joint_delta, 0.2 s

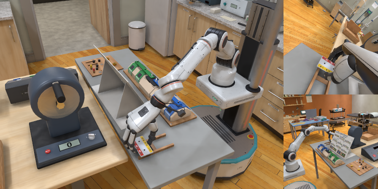R joints -29 48 55 -36 53 24, 803 365 41, -1 0 -100, 100 3 -1, 53, tips 21 29 176, 34 103 178, 9 104 177, -15 60 80, -31 59 72. Torso joints 321. Base. Camera 1107 1013 825, -34 -73 -59, -91 41 2

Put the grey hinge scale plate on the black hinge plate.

R500495484501523482486t501513498i499493499m500494498r500501499l501500500 B500500500
